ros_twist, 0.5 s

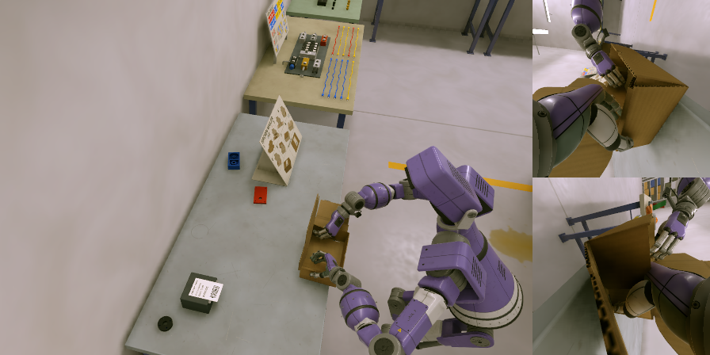R 544 -38 803, 70 14 -70, -21 98 -1, 0, tips 15 40 124, 21 53 126, 4 53 125, -12 52 121. L 492 168 853, 74 6 -67, -15 99 -7, 44, tips 15 -17 125, 20 -76 126, 4 -76 125, -12 -77 121. Base. Camera 327 1020 2202, 30 -64 -71, -90 -44 2

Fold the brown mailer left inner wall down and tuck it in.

right_twist: {linear: {x: 0.000, y: 0.000, z: 0.000}, angular: {x: 0.00, y: 0.00, z: 0.00}}
right_gripper: {position: 0.000}
right_thumb: {thumb_x: 0.000, thumb_y: 0.000, thumb_z: 0.000}
right_index: {index_x: 0.000, index_y: 0.000, index_z: 0.000}
right_middle: {middle_x: 0.000, middle_y: 0.000, middle_z: 0.000}
right_ring: {ring_x: 0.000, ring_y: -0.002, ring_z: -0.001}
left_twist: {linear: {x: -0.001, y: 0.001, z: -0.007}, angular: {x: 0.02, y: -0.01, z: 0.00}}
left_gripper: {position: 0.042}
left_thumb: {thumb_x: 0.000, thumb_y: 0.000, thumb_z: -0.002}
left_index: {index_x: 0.000, index_y: 0.000, index_z: 0.000}
left_middle: {middle_x: 0.000, middle_y: 0.000, middle_z: 0.000}
left_ring: {ring_x: 0.000, ring_y: 0.000, ring_z: 0.000}
cmd_vel: {linear: {x: 0.000, y: 0.000}, angular: {z: 0.000}}
